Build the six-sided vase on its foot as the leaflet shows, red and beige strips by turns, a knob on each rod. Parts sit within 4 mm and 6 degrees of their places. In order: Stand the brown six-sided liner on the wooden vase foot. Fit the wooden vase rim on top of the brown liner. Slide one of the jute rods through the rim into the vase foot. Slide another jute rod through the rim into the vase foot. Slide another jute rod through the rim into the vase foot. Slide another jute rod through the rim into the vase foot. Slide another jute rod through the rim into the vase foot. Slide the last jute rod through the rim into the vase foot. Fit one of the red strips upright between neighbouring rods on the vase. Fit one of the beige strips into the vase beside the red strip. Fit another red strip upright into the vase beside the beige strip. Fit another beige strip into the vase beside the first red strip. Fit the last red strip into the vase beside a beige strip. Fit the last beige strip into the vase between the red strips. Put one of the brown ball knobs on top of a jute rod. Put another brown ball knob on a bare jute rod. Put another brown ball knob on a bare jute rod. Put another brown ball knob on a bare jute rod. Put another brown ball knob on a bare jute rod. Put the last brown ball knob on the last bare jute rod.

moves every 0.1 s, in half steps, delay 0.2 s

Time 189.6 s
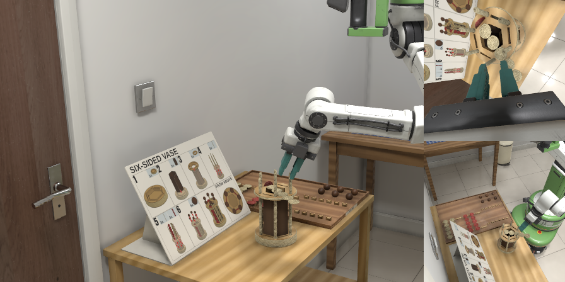C516 R542634628464589528591540490023e644589593

R510502478509528523500
R510500478509528523500
R510502478509530523500
R510502478509530523500
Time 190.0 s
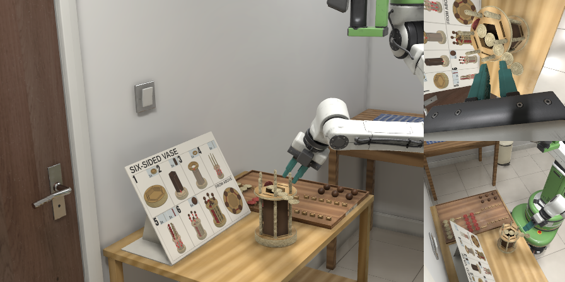C516 R544634624458581540581554476020e650594596

R508502479509528524497
R508506479509528524500
R509510481509530523497
R510514483509530523497
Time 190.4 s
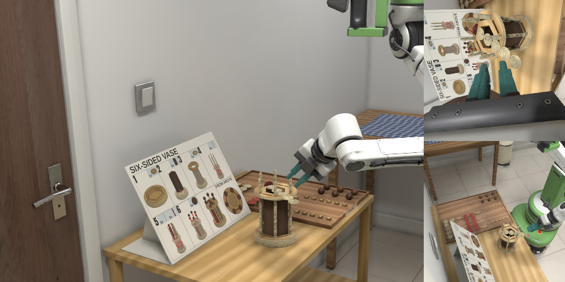C516 R547635619454569557561571464020e654602602

R508516483509530523500
R508520483509528523500
R508522483509528523500
R506522486508526521500
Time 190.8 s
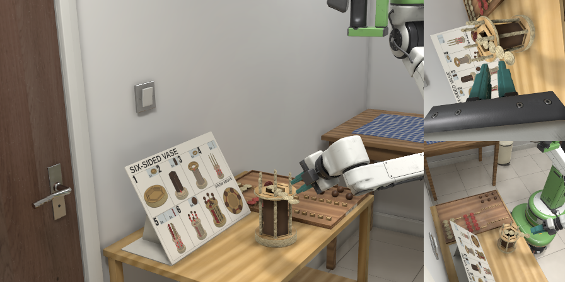C516 R548638615458557571539582458017e650606604

R505518488507522517500
R504512491503516512500
R502506493502510508500
R501504498501506504500
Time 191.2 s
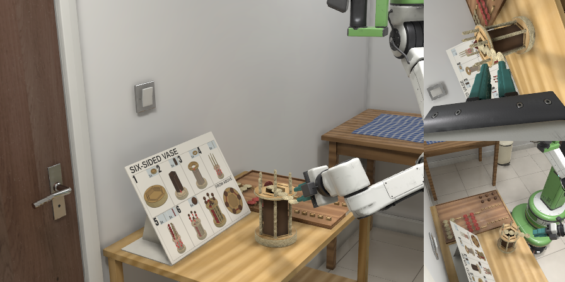C516 R549642612464548580521588457017e643607605

hold
R500500500
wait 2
R500504500505500503500
R501506502512500507500e493508506
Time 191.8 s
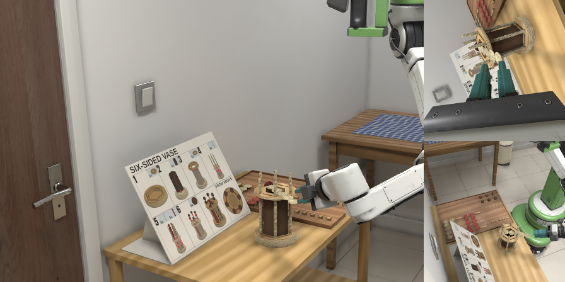C516 R550643612465547581519588457017e642607605

R499512502521500508500
R499514502526500511500
R497518503531500514500
R499518504534500515500
